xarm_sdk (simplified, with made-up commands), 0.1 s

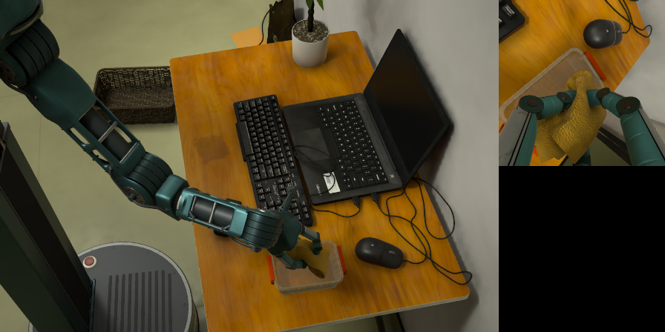R 589 -213 105, 58 -3 -82, 37 -88 29, 12, tips 0 -14 152, 11 6 153, -14 8 153. Camera 444 -888 1318, 2 61 -79, 99 -9 -4
arm.set_servo_cartesian([588.6, -212.7, 105.0, 160.5, -29.9, 32.5])
arm.set_gripper_position(69)
arm.move_thumb(0.0, -13.7, 152.1)
arm.move_index(11.2, 6.5, 152.8)
arm.move_middle(-14.0, 8.1, 153.1)

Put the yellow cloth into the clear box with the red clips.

arm.set_servo_cartesian([588.2, -212.8, 81.6, 162.4, -27.6, 31.3])
arm.set_gripper_position(88)
arm.move_thumb(0.0, 8.8, 138.4)
arm.move_index(-17.5, -9.8, 130.1)
arm.move_middle(16.2, -9.5, 130.8)
